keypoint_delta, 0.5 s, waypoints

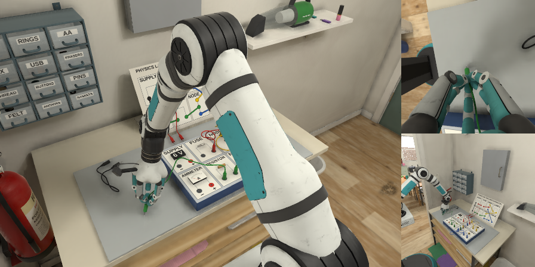R -160 750 587, -14 96 -26, 45 29 84, 2, tips 0 -6 143, 11 -2 148, 5 9 147, -5 9 147, -11 -2 148. Base. Camera 811, 1 63 77, 100 -1 0

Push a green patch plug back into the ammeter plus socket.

R496502494507505513504501506t500499503i494500497m498496498r502495498l506501497 B500500500
